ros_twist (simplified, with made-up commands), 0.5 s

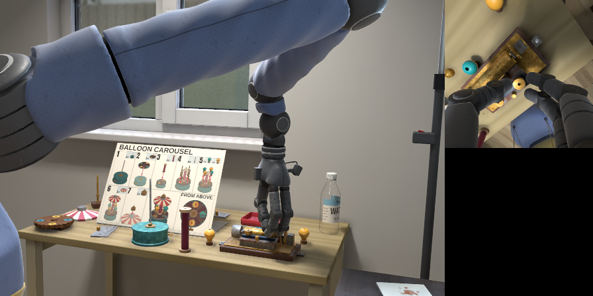R 766 -375 75, 0 1 -100, -66 -75 -1, 21, tips 0 -23 177, 15 21 178, -15 20 178. Camera -418 -803 446, 89 43 -14, 43 -90 2

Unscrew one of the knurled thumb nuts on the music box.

twist: {linear: {x: 0.002, y: -0.004, z: 0.001}, angular: {x: 0.01, y: 0.02, z: -1.82}}
gripper: {position: 0.021}
thumb: {thumb_x: 0.000, thumb_y: 0.000, thumb_z: 0.000}
index: {index_x: 0.000, index_y: 0.000, index_z: 0.000}
middle: {middle_x: 0.000, middle_y: 0.000, middle_z: 0.000}
